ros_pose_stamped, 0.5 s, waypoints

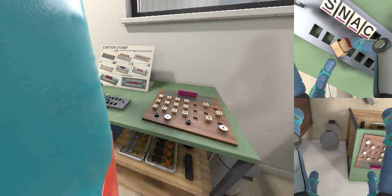R 450 -108 410, 0 0 -100, 0 100 0, 126, tips 0 -73 123, 72 0 123, 0 72 123, -72 0 123. L 116 600 51, 14 23 -96, 85 47 24, 36, tips 0 25 123, 98 0 106, 0 -25 123, -98 0 106. Base. Head 60 30. Camera 122 78 291, 43 75 -50, 87 -50 0
right_pose: {position: {x: 0.4497, y: -0.1078, z: 0.4100}, orientation: {x: 0.000, y: -1.000, z: -0.001, w: 0.002}}
right_gripper: {position: 0.1261}
right_thumb: {thumb_x: 0.0000, thumb_y: -0.0726, thumb_z: 0.1232}
right_index: {index_x: 0.0724, index_y: 0.0000, index_z: 0.1233}
right_middle: {middle_x: 0.0000, middle_y: 0.0724, middle_z: 0.1233}
right_ring: {ring_x: -0.0724, ring_y: 0.0000, ring_z: 0.1233}
left_pose: {position: {x: 0.1158, y: 0.5997, z: 0.0507}, orientation: {x: 0.495, y: 0.858, z: 0.137, w: 0.004}}
left_gripper: {position: 0.0364}
left_thumb: {thumb_x: 0.0000, thumb_y: 0.0250, thumb_z: 0.1233}
left_index: {index_x: 0.0983, index_y: 0.0000, index_z: 0.1064}
left_middle: {middle_x: 0.0000, middle_y: -0.0249, middle_z: 0.1235}
left_ring: {ring_x: -0.0981, ring_y: 0.0000, ring_z: 0.1064}
base: {forward: 0.0000, left: 0.0000, turn_left: 0.000}
head: {pan: 1.046, tilt: 0.524}

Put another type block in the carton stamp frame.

right_pose: {position: {x: 0.4497, y: -0.1077, z: 0.4100}, orientation: {x: 0.000, y: -1.000, z: -0.001, w: 0.003}}
left_pose: {position: {x: 0.1187, y: 0.6042, z: 0.0333}, orientation: {x: 0.495, y: 0.858, z: 0.137, w: 0.003}}
left_gripper: {position: 0.0366}
left_middle: {middle_x: 0.0000, middle_y: -0.0250, middle_z: 0.1234}
left_ring: {ring_x: -0.0981, ring_y: 0.0000, ring_z: 0.1063}
base: {forward: -0.0004, left: 0.0000, turn_left: 0.000}
